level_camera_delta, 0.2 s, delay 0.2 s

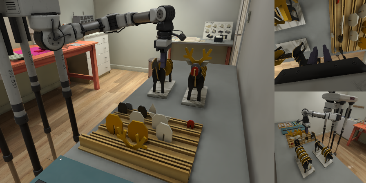R 120 249 857, 0 100 0, -36 0 -93, 18. Base. Camera 493, -1 41 91, 100 2 0

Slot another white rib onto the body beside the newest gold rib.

R483536405500500500500 B500500500
